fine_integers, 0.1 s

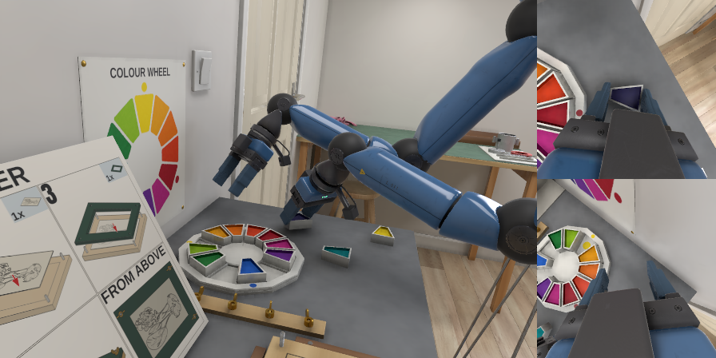R 694 -220 894, 52 36 -78, 57 -82 0, 70. L 527 -206 837, 34 -46 -82, -81 -59 0, 55. Base. Camera 606 625 1182, -1 -95 -30, -100 -2 7
69447,-22016,89424,-26614,-8282,-9431,7014,52740,-20628,83666,24633,-12535,7741,5515,0,0,0

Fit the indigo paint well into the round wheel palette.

69437,-22012,89432,-26614,-8283,-9433,7014,52891,-20005,85830,24276,-13025,7629,4414,6,9,1
